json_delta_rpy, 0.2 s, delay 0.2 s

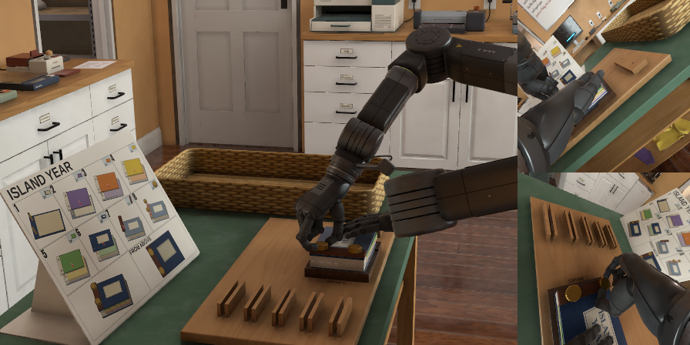R 503 -93 69, 0 0 -100, 77 64 0, 10, tips 16 29 106, 18 64 108, 6 45 63, -10 42 56, -22 41 51. L 376 -179 22, 27 -10 -96, -90 33 -29, 29, tips 55 -104 75, 27 -143 96, 4 -153 102, -17 -145 97, -40 -123 85. Base. Camera 390 1337 667, 15 -94 -29, -99 -15 -3

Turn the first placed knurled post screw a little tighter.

{"right": {"position": {"x": -0.1, "y": -1.1, "z": -0.1}, "rotation": {"roll": -0.2, "pitch": 0.1, "yaw": -18.5}, "grip": 0.00}, "left": {"grip": 0.28}}
